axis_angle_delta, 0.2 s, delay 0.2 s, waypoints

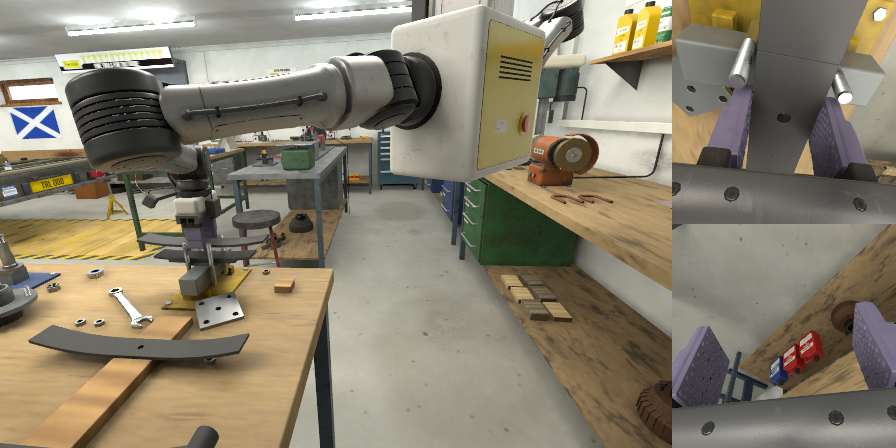R 274 -416 336, 0 0 -100, 0 -100 0, 94. L 396 433 127, 0 0 -100, 63 -78 0, 45. Base. Camera -347 710 383, 70 -65 -30, -69 -72 -4

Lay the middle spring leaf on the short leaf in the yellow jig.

right position: 0.0 0.0 0.0
left position: 0.1 0.1 -2.5; rotation: 0.98 -0.04 -0.20 0.2; gripper: 5.6
base: 0.0 0.0 0.0
